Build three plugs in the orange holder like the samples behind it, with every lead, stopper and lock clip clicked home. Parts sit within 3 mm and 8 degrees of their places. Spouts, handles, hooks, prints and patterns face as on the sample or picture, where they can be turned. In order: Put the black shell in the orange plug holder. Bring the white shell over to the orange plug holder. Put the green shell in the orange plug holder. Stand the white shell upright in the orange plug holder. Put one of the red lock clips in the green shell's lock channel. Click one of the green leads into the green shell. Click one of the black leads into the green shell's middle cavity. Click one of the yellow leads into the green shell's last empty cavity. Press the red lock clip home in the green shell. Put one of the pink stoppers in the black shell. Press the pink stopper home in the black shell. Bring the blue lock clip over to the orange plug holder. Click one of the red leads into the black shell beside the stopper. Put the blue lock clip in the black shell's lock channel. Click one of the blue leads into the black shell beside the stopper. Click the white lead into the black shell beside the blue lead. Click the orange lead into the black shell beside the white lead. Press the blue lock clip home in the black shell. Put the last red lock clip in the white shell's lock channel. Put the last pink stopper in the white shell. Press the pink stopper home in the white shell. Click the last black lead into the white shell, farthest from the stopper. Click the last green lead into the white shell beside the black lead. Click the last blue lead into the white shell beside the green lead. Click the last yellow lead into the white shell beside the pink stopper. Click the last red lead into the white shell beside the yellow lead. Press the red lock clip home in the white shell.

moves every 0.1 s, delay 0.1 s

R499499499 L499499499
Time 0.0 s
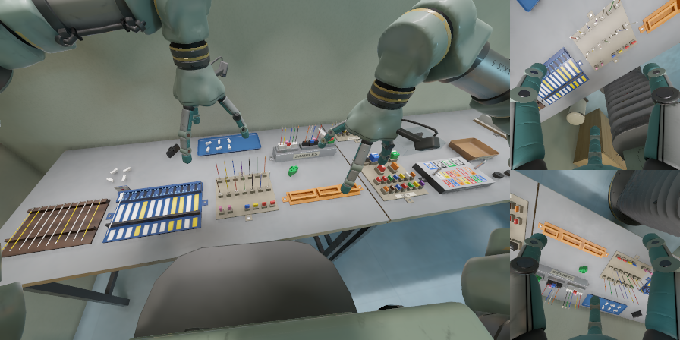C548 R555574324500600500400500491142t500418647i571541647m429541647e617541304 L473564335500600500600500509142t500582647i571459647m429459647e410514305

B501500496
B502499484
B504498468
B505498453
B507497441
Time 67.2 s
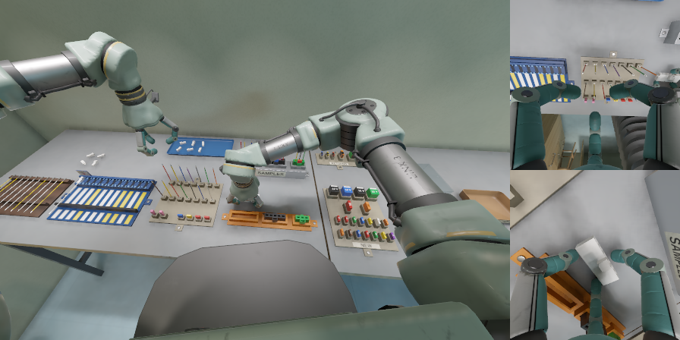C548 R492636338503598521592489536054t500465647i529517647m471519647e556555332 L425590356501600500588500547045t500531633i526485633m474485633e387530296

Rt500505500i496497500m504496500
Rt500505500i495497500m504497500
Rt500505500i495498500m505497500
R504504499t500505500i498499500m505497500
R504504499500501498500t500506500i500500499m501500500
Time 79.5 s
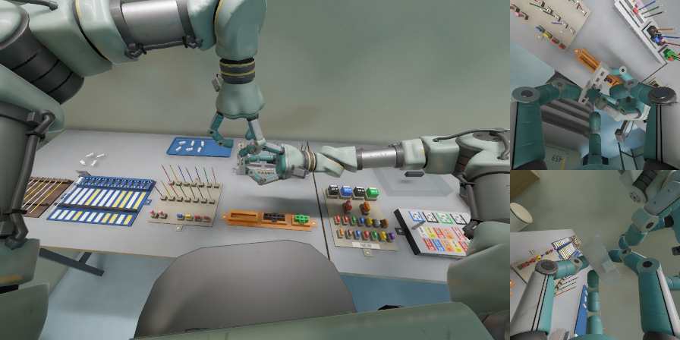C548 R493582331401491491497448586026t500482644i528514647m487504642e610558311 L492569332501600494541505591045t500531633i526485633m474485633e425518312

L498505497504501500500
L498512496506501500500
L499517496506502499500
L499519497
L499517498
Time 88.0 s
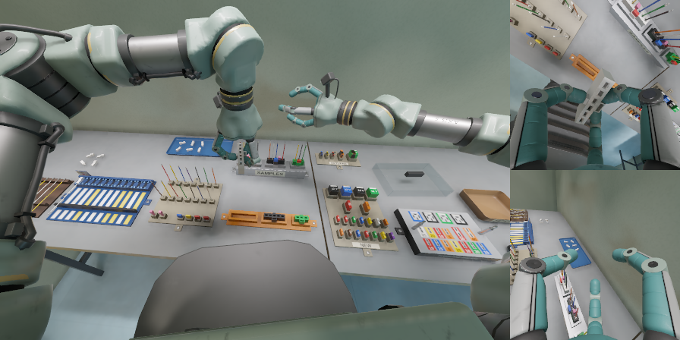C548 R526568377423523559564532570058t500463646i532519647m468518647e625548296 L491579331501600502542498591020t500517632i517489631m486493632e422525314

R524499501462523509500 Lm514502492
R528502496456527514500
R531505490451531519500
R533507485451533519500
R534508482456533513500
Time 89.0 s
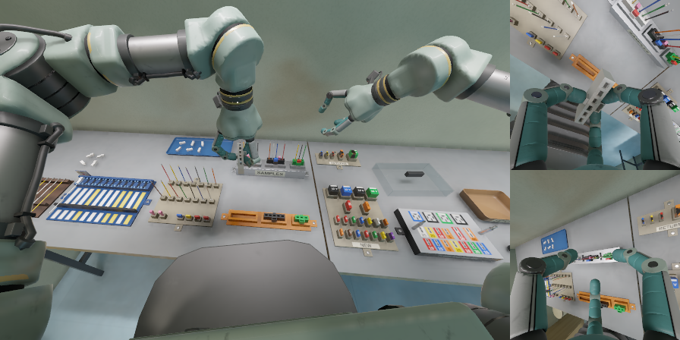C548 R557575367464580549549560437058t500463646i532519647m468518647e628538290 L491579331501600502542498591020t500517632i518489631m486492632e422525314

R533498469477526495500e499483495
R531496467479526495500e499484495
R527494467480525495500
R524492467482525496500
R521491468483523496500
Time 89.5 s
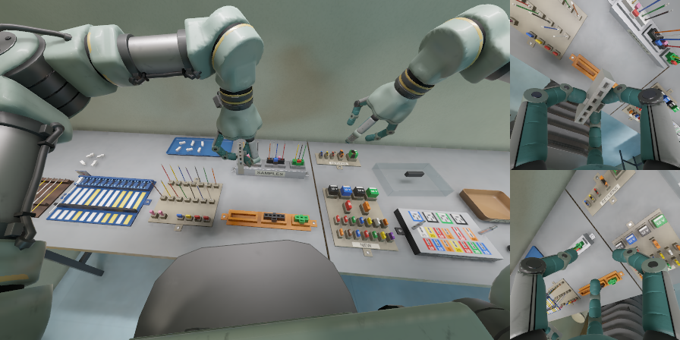C548 R572575352486595528518530406058t500463646i532519647m468518647e629531286 L491579331501600502542498591020t500517632i518489631m486492632e422525314

R518490469485522496500
R515490471487520497500
R512490474488518497500
R510491476490515498500
R507491480491513498500
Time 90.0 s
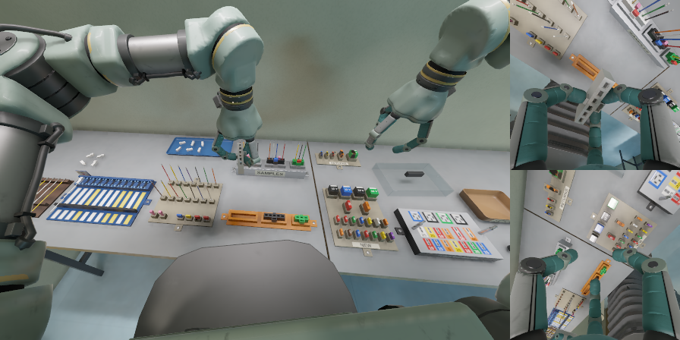C548 R581571339497600509487509401058t500463646i532519647m468518647e629527283 L491579331501600502542498591020t500517632i518489631m486492632e422525314

R505493483493511498500
R504494487494508498500
R502495490496506499500
R501496494
hold
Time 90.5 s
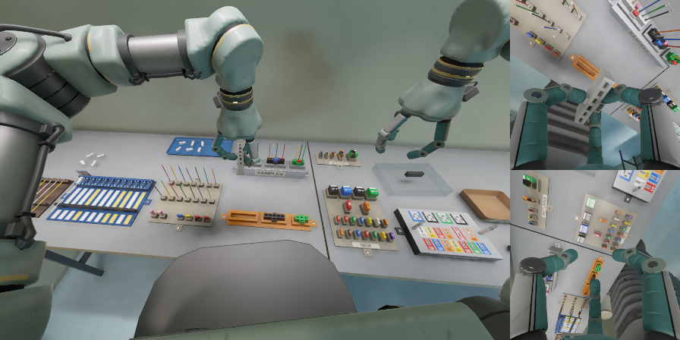C548 R583569332500600500473500404058t500463646i532519647m468518647e629525281 L491579331501600502542498591020t500517632i518489631m486492632e422525314

hold
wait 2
Lt500493495m515502492
R498498499
hold
hold
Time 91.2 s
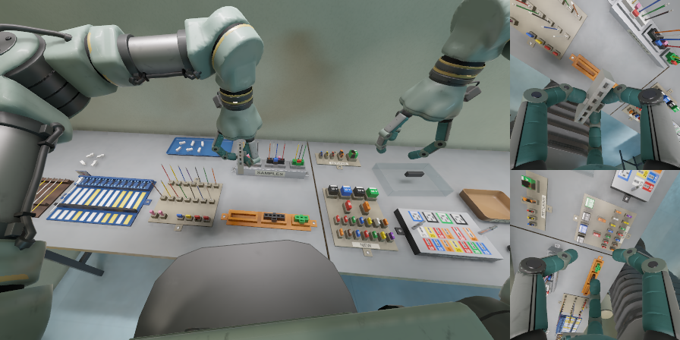C548 R583569332500600500472500404058t500463646i532519647m468518647e629525281 L491579331501600502542498591020t500517631i518489631m486492633e422525314

hold
L499501498500502500500
L499504497500506500500
L498510496500512500500
L498514495499517501500
L498518494499520501500
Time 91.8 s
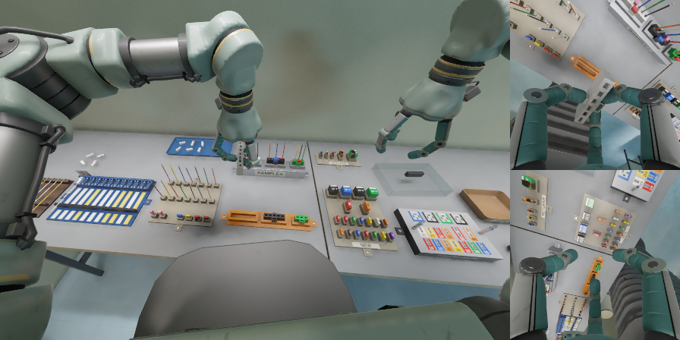C548 R583569332499600500472500404058t500463646i532519647m468518647e629525281 L491581330501600502551498586020t500517631i518489631m486492633e422526314

L498519494499522501500
L498519494500522500500
L498518494500523500500
L498518493499523500500
L498519493499523500500
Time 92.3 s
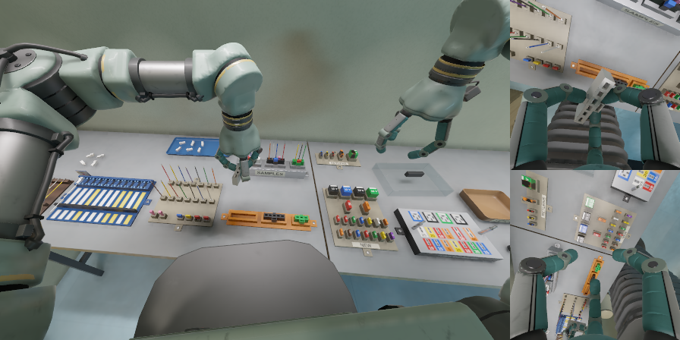C548 R583569332499600500472500404058t500463646i532519647m468518647e629525281 L491589328500600500575500566020t500517631i518489631m486492633e421530315

L498519494499522500500
L498519494500522500500
L498518494500522500500
L498519493499522500500
L498518494499522500500t499494496i486506492m516502491
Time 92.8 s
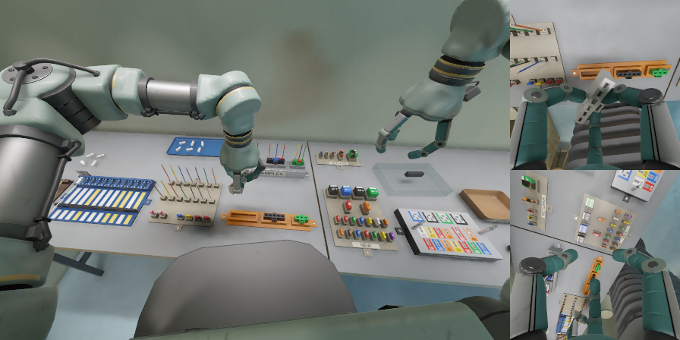C548 R583569332499600500472500404058t500463646i532519647m468518647e629525281 L490599326500600499594501535020t500517631i518489631m486492633e421534316

L498519494499522500500
L498518494499522500500
L498519494499522499500
L498519494499522499500
L498519494499522499500
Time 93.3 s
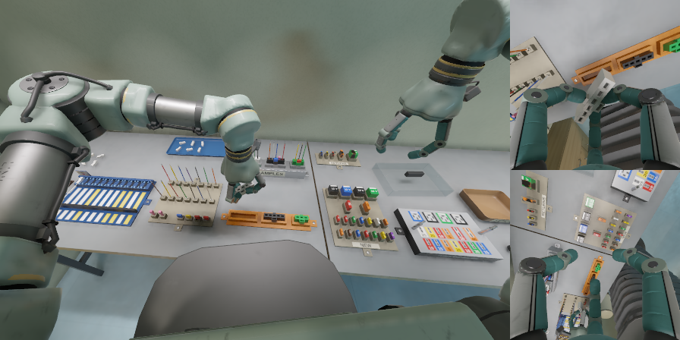C548 R583569332499600500472500404058t500463646i532519647m468518647e629525281 L490608323499600497600501501020t500517631i518488631m486492633e421538317

L498518494499523500500
L498518493499523500500
L498519494500522499500
L498520494499521499500
L498523495499520499500
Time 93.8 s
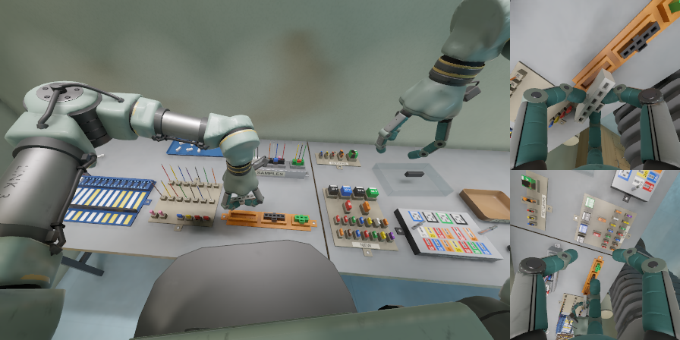C548 R583569332499600500472500404058t500463646i532519647m468518647e629525281 L489617321499600496594500465020t500517631i518488631m486492633e422542318

L498524495499517499500
L498522496500511500500
L499517498500506500500
L499510498
hold
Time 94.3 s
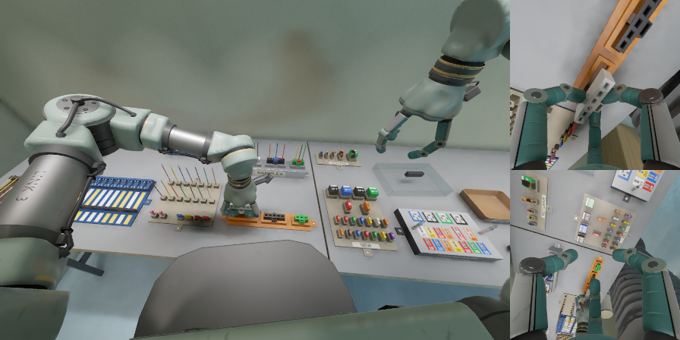C548 R583569332500600500472500404058t500463646i532519647m468518647e629525281 L489628320498600495583499444020t500517631i518488631m486492633e423547318

hold
hold
L500503499
L501508499500499500500
L501511498
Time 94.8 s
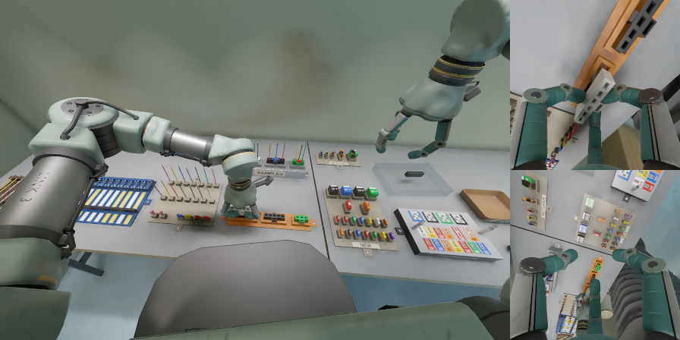C548 R583569332500600500472500404058t500463646i532519647m468518647e629525281 L489629320498600495583499444020t500517631i518488631m486492633e423548319

L500510498
L499508499500500501500
L499507499
L499507499
L499507499
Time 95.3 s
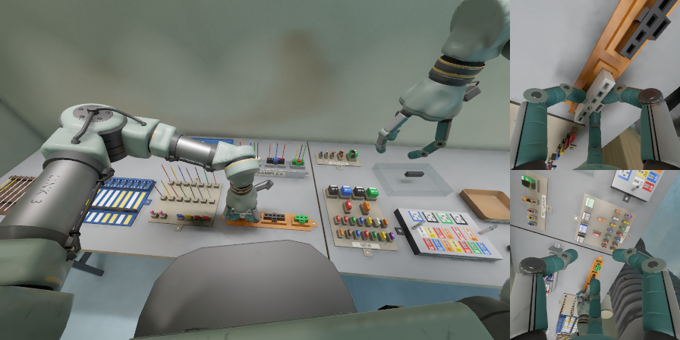C548 R583569332499600500472500404058t500463646i532519647m468518647e629525281 L489634319497600495583499445020t500517631i518488631m486492633e424552319

L499505499
hold
Li485506491
Lt499493496i484507490m517504489
Lt499492494i482508488m519505487
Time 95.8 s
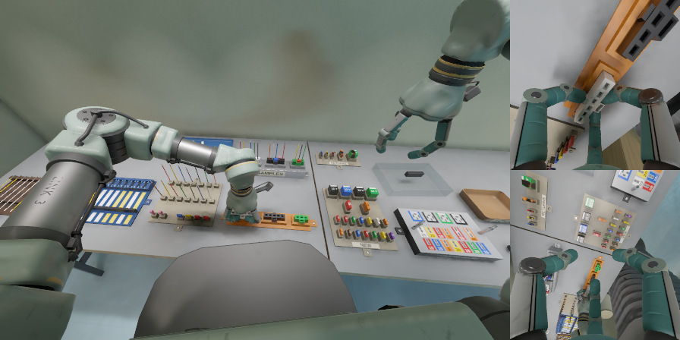C548 R583569332499600500472500404058t500463646i532519647m468518647e629525281 L489636319497600495583499445020t500517631i518488631m486492633e424553319

Lt499491494
Lt499491494
Lt500493496i486506492m513505492
Lt500498499i495502498m505501498
Lt500501500i500500501m499500500
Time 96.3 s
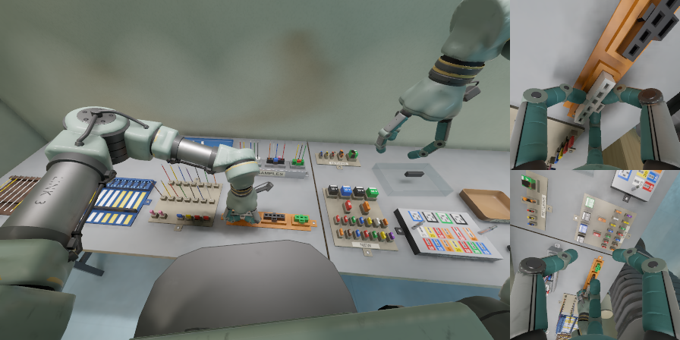C548 R583569332499600500472500404058t500463646i532519647m468518647e629525281 L489636319497600495583499445019t500516631i517488631m486492633e424553319

Lt500502500i501499500m498499500
Lt500504500i502499500m497498500
Lt500504500i503498500m497498500
Lt500508501i506497501m492495500
Lt500506501i506498501m494496500
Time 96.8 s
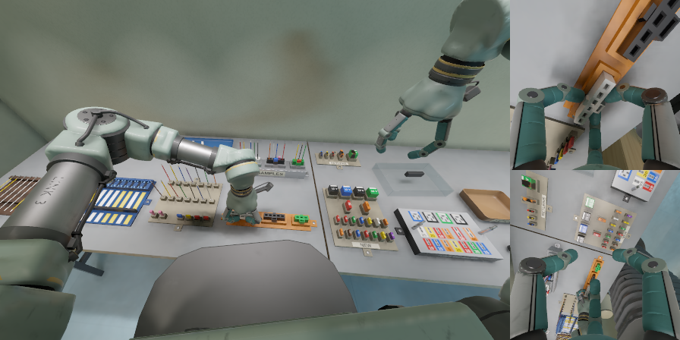C548 R583569332500600500472500404058t500463646i532519647m468518647e629525281 L489636319497600495583499445027t500521631i520487631m483490633e424553319

Lt500504501
hold
R500499499 L499497499i499501501
R506499499 L499490499i497502500
R514499500500500499500 L499482499500499499500t500494500i497502500m504503499
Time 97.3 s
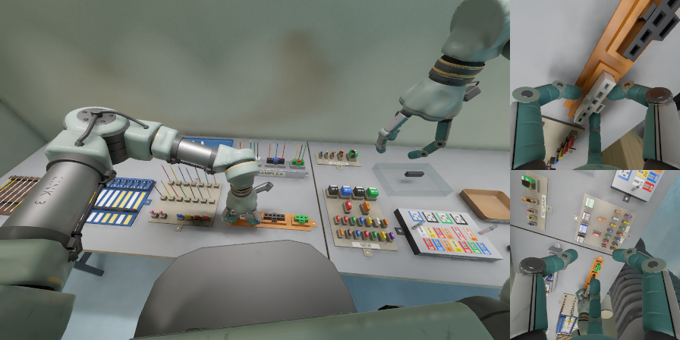C548 R583569332500600500472500404058t500463646i532519647m468518647e629525281 L489636319497600495583499445038t500526633i525485633m477486633e424553319

R524498500 L498475499500495500500t500495500i494504500m505503500
R531498501 L496472499500490500500i496502500
R528498501 L495473499501484501500t500498500i496502500m504503500
R520499500 L493477499501481501500t500498500i496502500
R510499499 L492480499501479501500t500497500
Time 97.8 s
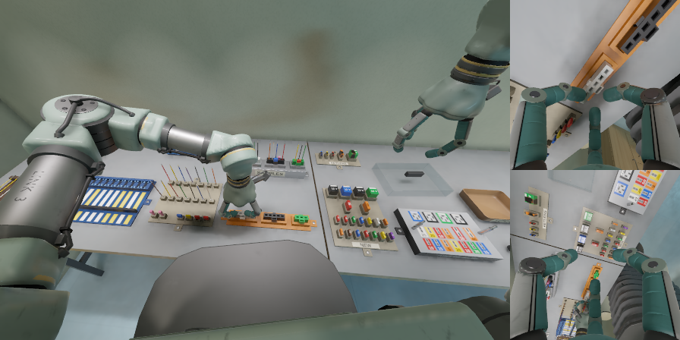C548 R595569333500600500472500404058t500463646i532519647m468518647e632527277 L488625319498600495590500457026t500521633i519489632m482490633e422547318

L491483499501478501500t500498498i496503497m505503497
L492485499501478501500t500499500i499501500m501500500e489499497
Re498496501 L492487499501478501500t500497498i495503497m506503497
L492489498501478500500t500500501i500500501m498499501
L492489498501478501500
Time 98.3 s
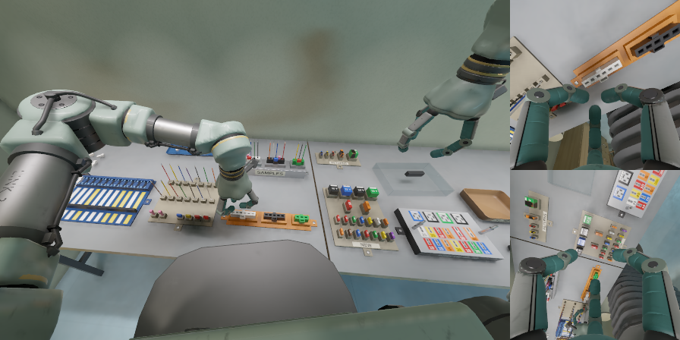C548 R597569333500600500472500404058t500463646i532519647m468518647e633527275 L484618319498600496600502490017t500518631i515492631m487492631e417544317

L492491499501478501500i502499502
L492491499500478501500
L492493499500478500500
L492493499501478500500
L492494499501478501500
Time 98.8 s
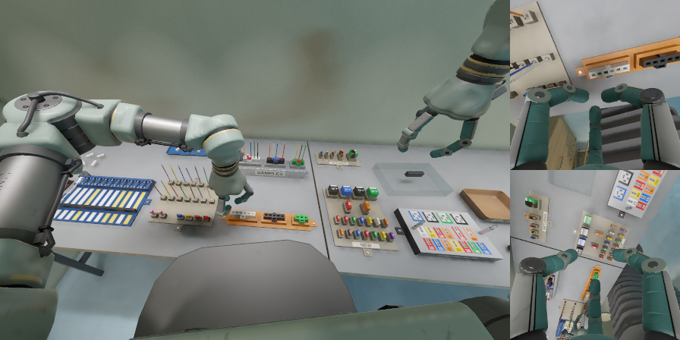C548 R597569333500600500472500404058t500463646i532519647m468518647e633527275 L481614319499600496596502529020t500519633i516491632m484491632e412544315

L492495499501478501500
R499498499 L492495499501478501500
L492496499501478500500
L492496499501479500500
L491497498500479500500
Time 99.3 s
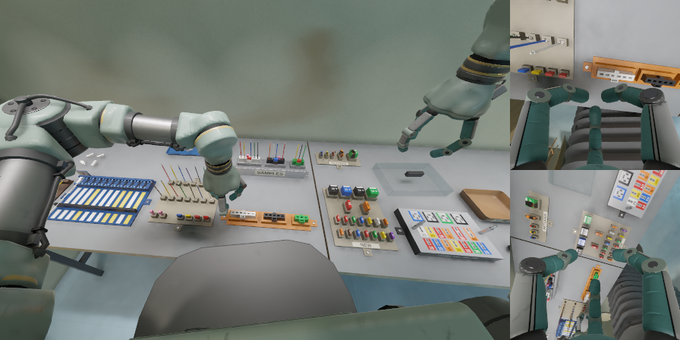C548 R597569333500600500472500404058t500463646i532519647m468518647e633527275 L478613319499600497582503558021t500519633i516491632m484491632e409545314

L492497499501478501500
L492498499501478501500
L492499499501478501500
L492499499500478500500
L492499499500478500500
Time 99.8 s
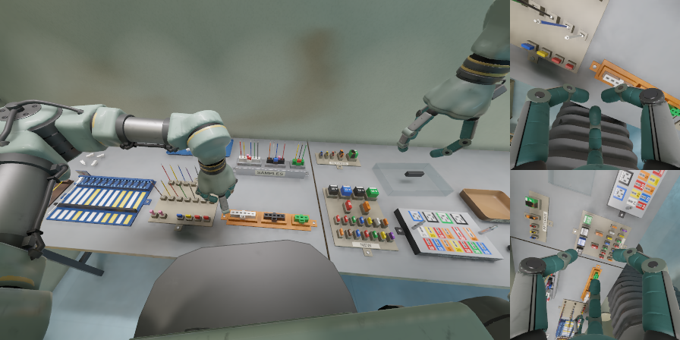C548 R597569333500600500472500404058t500463646i532519647m468518647e633527275 L474612319499600498557503582021t500519633i516491632m484491632e406547313

L492499499501478500500
L492500498501479500500
L492500499501478500500
L492500499500478500500
L492501499500478500500
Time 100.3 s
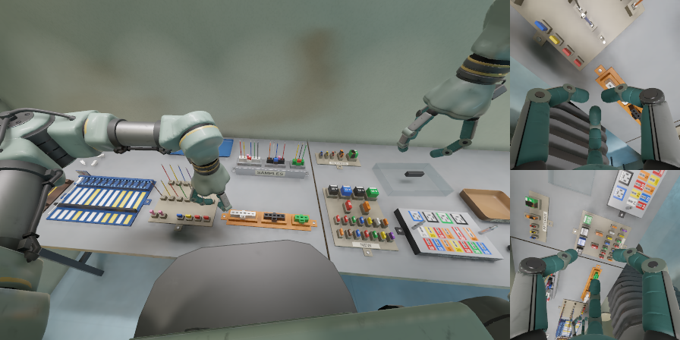C548 R597569333500600500472500404058t500463646i532519647m468518647e633527275 L471612320499600498525502597021t500519633i516491632m484491632e402550311

L492501499501478500500
L491502499501478501500
L492502499501478500500
L492503498500479500500
L492503499500479500500
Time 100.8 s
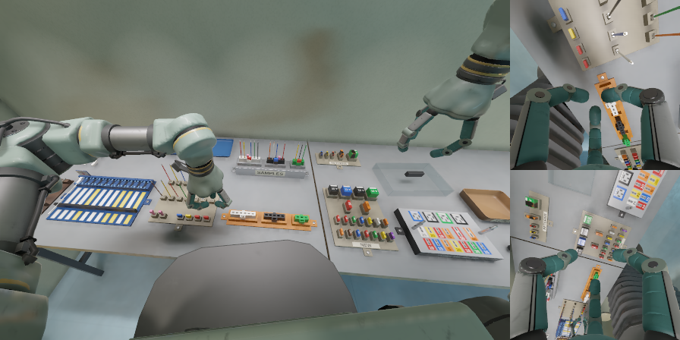C548 R597569333500600500472500404058t500463646i532519647m468518647e633527275 L468614320500600499490501600021t500519633i516491632m484491632e399553309

L492503499500478500500
L492504499501478500500
L492505499501478500500
L492506498501478500500
L492507499500478500500
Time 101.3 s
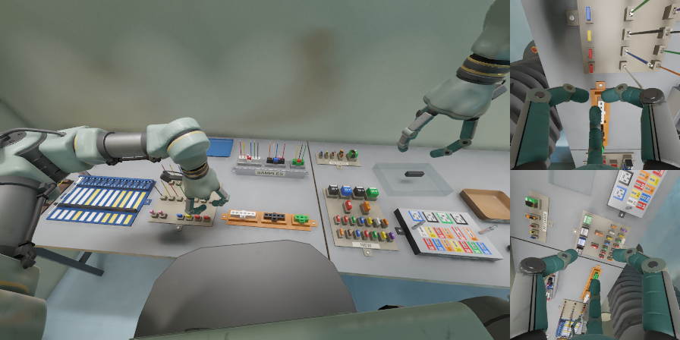C548 R597569333500600500472500404058t500463646i532519647m468518647e633527275 L464616319500600499457501590021t500519633i516491632m484491632e396557307

L492507499500478500500
L492508499500480500500
L494505499501486500500
hold
hold
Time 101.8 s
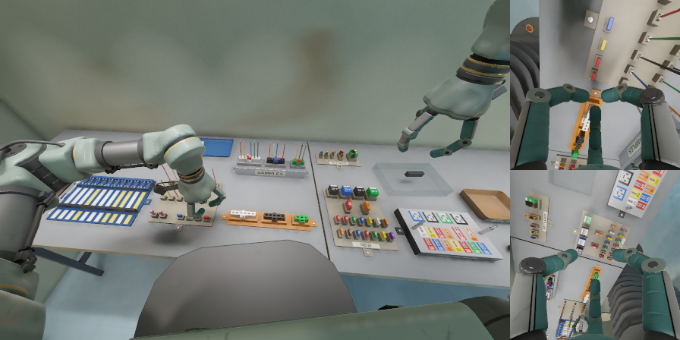C548 R597569333500600500472500404058t500463646i532519647m468518647e633527275 L461619319500600500432500574021t500519633i516491632m484491632e393562304

hold
hold
hold
L497504499500492500500
L494510499500485500500
L493517499500483500500
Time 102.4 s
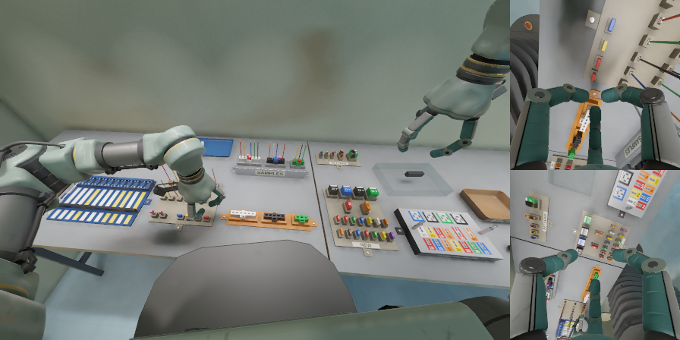C548 R597569333500600500472500404058t500463646i532519647m468518647e633527275 L461620319500600500428500570021t500519633i516491632m484491632e392563304

L494521499500485499500
L496520499500491499500
L498517499500495500500
L499510499
hold
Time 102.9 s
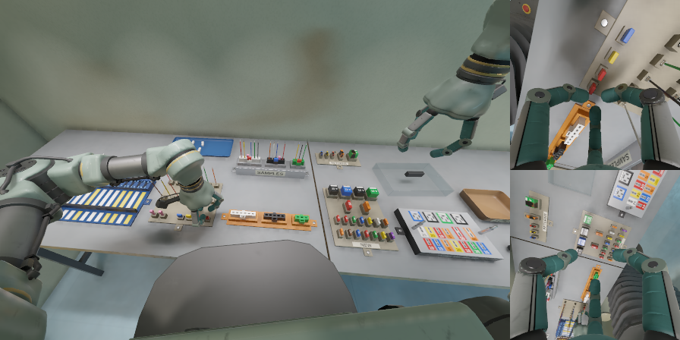C548 R597569333500600500472500404058t500463646i532519647m468518647e633527275 L459629320500600500417501556021t500519633i516491632m484491632e391570302

hold
hold
L499504499
L499509499
L499513499
L499512499501500500500t500495500i496502500m503502500
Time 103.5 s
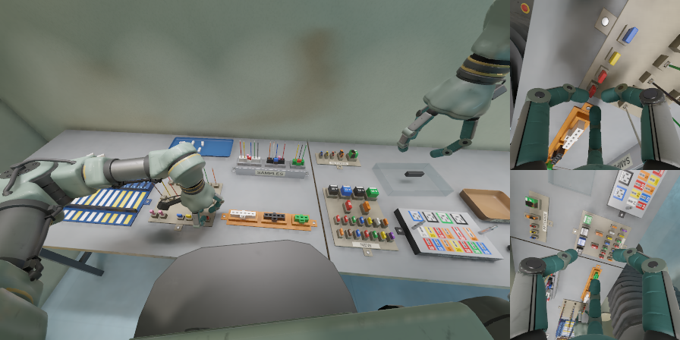C548 R597569333500600500472500404058t500463646i532519647m468518647e633527275 L459631320500600500417500556021t500519633i516491632m484491632e391572301

L500509499m504502500
L500506499t500495500i496502500
Lt500496500i496503500m504502500
L499500499t500496500i496503500m504502500
Lt500496500i500500499m504502500
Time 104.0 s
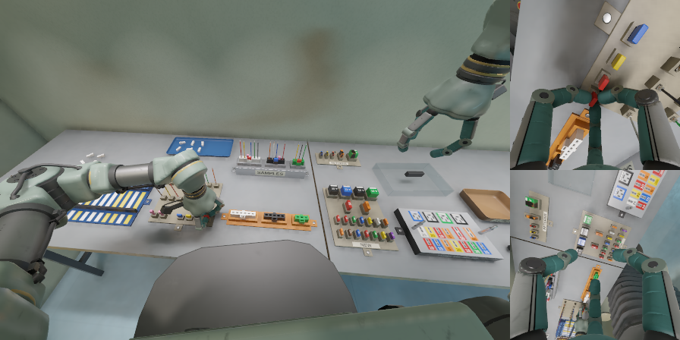C548 R597569333500600500472500404058t500463646i532519647m468518647e633527275 L459636320500600500417500556011t500513633i512493633m488493632e391575301

Lt500501500i501500500m504502500
Lt500499499i497502498m502501499
Lt500497497i492504496m503502497
Lt500494496i490505494m506503495
hold
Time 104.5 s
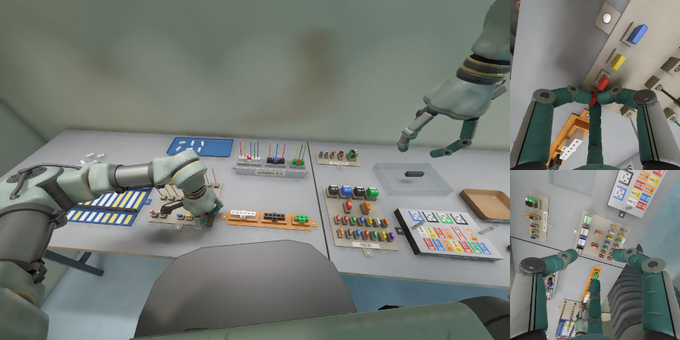C548 R597569333500600500472500404058t500463646i532519647m468518647e633527275 L459636319500600500417500556007t500511632i511494633m491495632e391575301

L500500499t500496497i492505495
Lm505501497
Lm504500497
hold
L499499500
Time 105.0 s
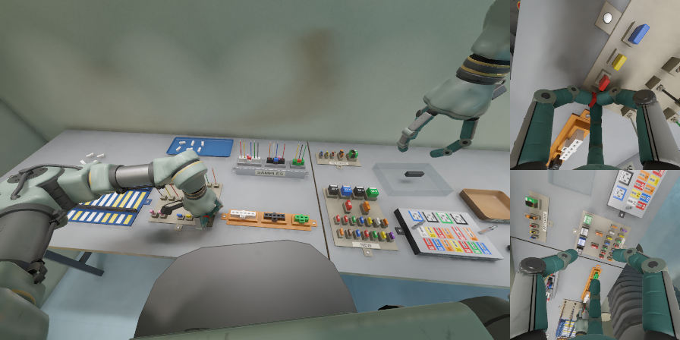C548 R597569333500600500472500404058t500463646i532519647m468518647e633527275 L459636319500600500417500556005t500510632i511494633m492497631e391575301

hold
L499495499
L499487499
L502476499i492506494m504499498
L508467499
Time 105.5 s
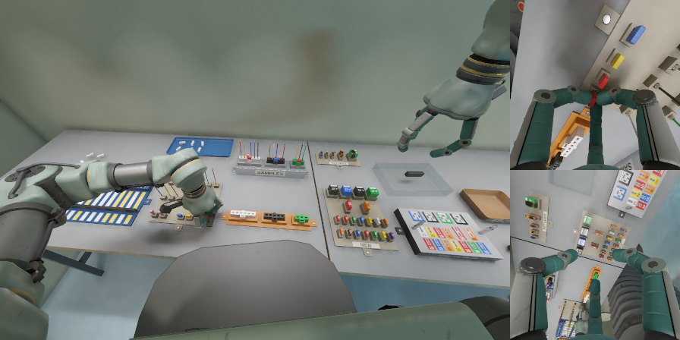C548 R597569333500600500472500404058t500463646i532519647m468518647e633527275 L459633320500600500417500556005t500510632i511493633m492497631e391574301

L521467498
L537477497
L552487496
L560494496
L563496496i492507494m504498499
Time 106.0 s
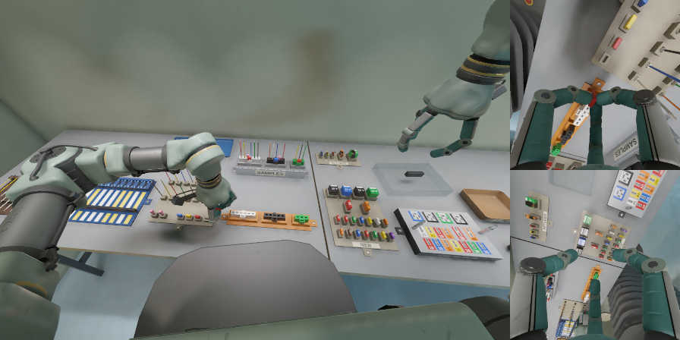C548 R597569333500600500472500404058t500463646i532519647m468518647e633527275 L474623319500600500417500556005t500510632i511493633m492497631e402568309

L563497495
L563496495
L563496495
L564496495
L564497495e566504503
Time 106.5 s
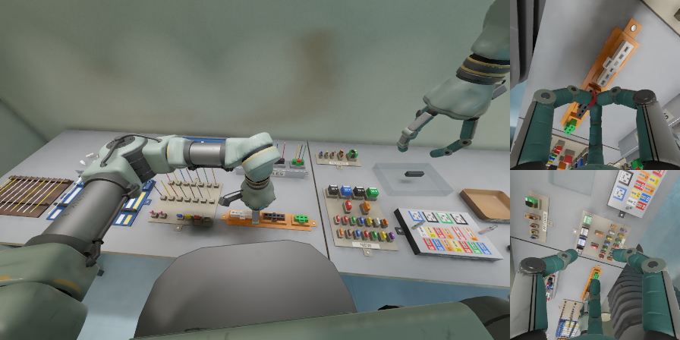C548 R596569333500600500472500404058t500463646i532519647m468518647e633527275 L503622317500600500417500556005t500510632i511494633m492497631e431569319

L563497495
L561497495i492507493m505497499
L554500496
L542506497
L527512498
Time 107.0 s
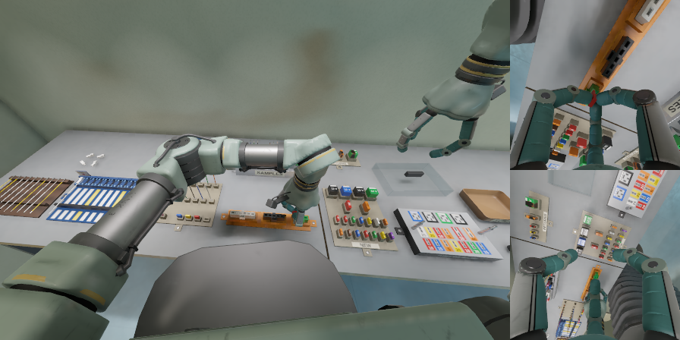C548 R596569333500600500472500404058t500463646i532519647m468518647e632527276 L533622316500600500417500556005t500510631i512494633m492496632e463570318

L513515498
L504512499
L500506499
L499501499
hold
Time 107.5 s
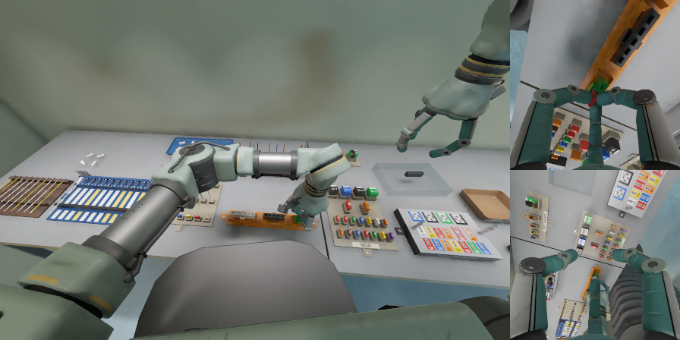C548 R596569333500600500472500404058t500463646i532519647m468518647e632527276 L536627316500600500417500556005t500510631i512494633m492496632e466573316

hold
hold
L499500499502504499500
L499502498504506499500t500497498i490507492
L499504498503506499500
L499505498
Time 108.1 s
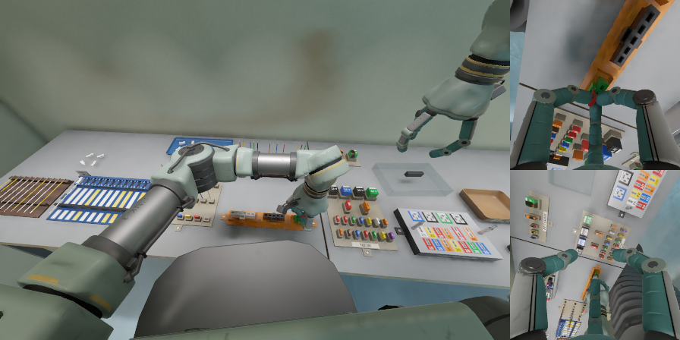C548 R596569333500600500472500404058t500463646i532519647m468518647e632527275 L536628316501600502419499559005t500510631i512494633m492496632e466573317

L499507499e501499500
L499508499e502499500
Le502499500
L499502499
hold
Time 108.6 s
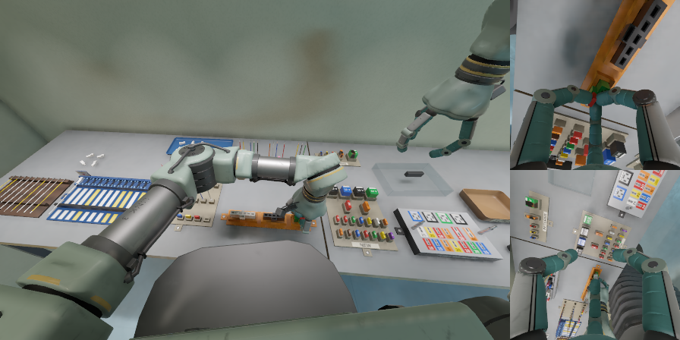C548 R596569333500600500472500404058t500463646i532519647m468518647e632527276 L536631315501600503421499561005t500510631i512494633m492497631e465573317

hold
Lt500499499i495504496m502498499
Lt500500499i499500500m501500500
Lt500502500i501499500m499499500
Lt500503500i502499500m497498500
Lt500504500i503498500m496497500
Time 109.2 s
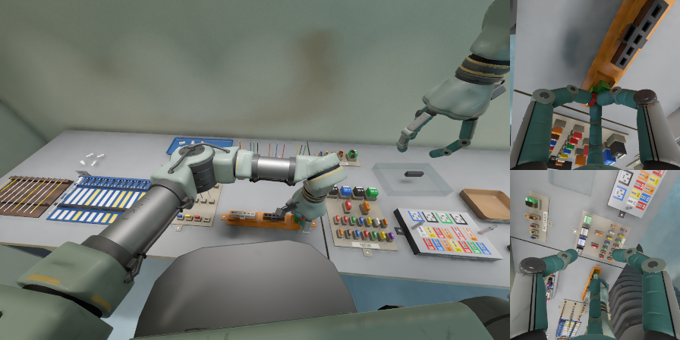C548 R596569333500600500472500404058t500463646i532519647m468518647e632527276 L536631315501600503421499561007t500511631i513493633m492497631e465573317

Lt500505501i504498500m493496501
Lt500504501m495496501
Lt500503501i501499500
hold
hold
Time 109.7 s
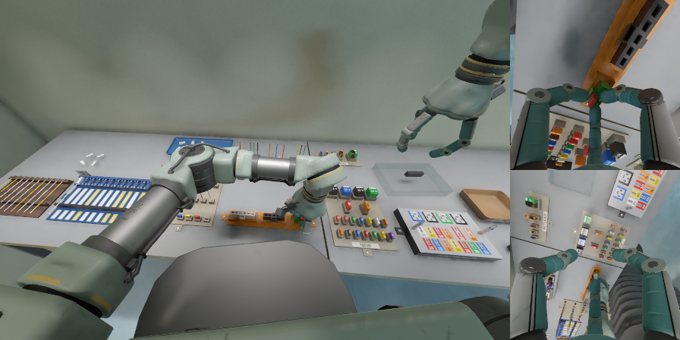C548 R596569333500600500472500404058t500463646i532519647m468518647e632527276 L536631316501600503421499561019t500517632i516491633m485492632e465573317

L499494499
L498486499
L490479501501499500500t500499500i498501499m501500500
L476475504500498500500t500497499i496503498m504502498
L460474508t500499500i499501499m501500500
L448475511499497500500t500497499i497502498m503502498
